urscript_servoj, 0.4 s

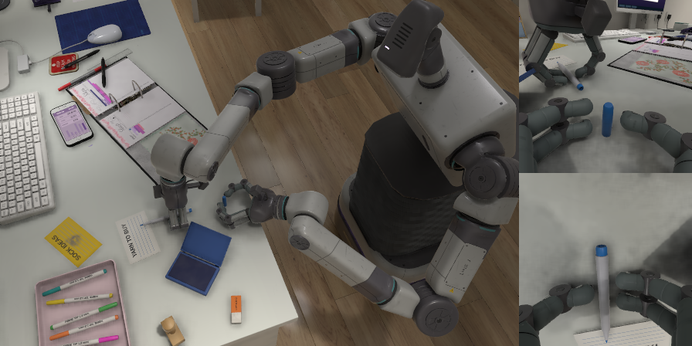R joints 119 -3 -76 46 76 -90 -44, 871 11 -1, 15 7 -99, -1 100 7, 20, tips 0 -19 128, 12 18 129, -12 18 130. L joints 60 31 -31 115 -145 46 -80, 747 17 21, 78 -57 -27, -59 -81 -1, 26, tips 0 23 129, 12 -20 131, -12 -20 131. Torso joints 13. Camera 854 587 988, -19 -53 -83, -94 34 1
servoj([2.0691, -0.0466, -1.3329, 0.7957, 1.3191, -1.5673, -0.7599]) # right
rq_move(215) # right
set_thumb([0.000, -0.019, 0.128]) # right
set_index([0.012, 0.018, 0.129]) # right
set_middle([-0.012, 0.018, 0.130]) # right
servoj([1.0488, 0.5420, -0.5407, 1.9987, -2.5247, 0.7950, -1.3897]) # left
rq_move(203) # left
set_thumb([0.000, 0.023, 0.129]) # left
set_index([0.012, -0.020, 0.131]) # left
set_middle([-0.012, -0.020, 0.131]) # left
set_torso([0.013])

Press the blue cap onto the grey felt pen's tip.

servoj([2.0655, -0.0420, -1.3330, 0.8022, 1.3191, -1.5654, -0.7576]) # right
rq_move(243) # right
set_thumb([0.000, -0.013, 0.126]) # right
set_index([0.012, 0.010, 0.128]) # right
set_middle([-0.012, 0.010, 0.127]) # right
servoj([1.0503, 0.5410, -0.5400, 2.0003, -2.5257, 0.7977, -1.3885]) # left
rq_move(226) # left
set_thumb([0.000, 0.017, 0.130]) # left
set_index([0.012, -0.014, 0.131]) # left
set_middle([-0.012, -0.014, 0.131]) # left
